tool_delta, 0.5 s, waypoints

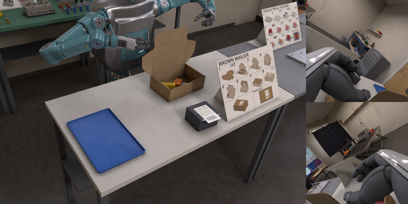R -7 598 1281, 75 18 64, 65 0 -76, 34, tips 15 22 125, 21 71 126, 4 71 126. L 299 584 1547, -75 17 -64, -65 0 76, 34, tips 15 -22 125, 21 -71 126, 4 -71 125. Base. Camera 905, 4 60 80, 100 -6 0

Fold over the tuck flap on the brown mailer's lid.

R500500500500500500501t500500500i500500500m500500500 L500500501500500500501t500500500i500499500m500500500 B505549451
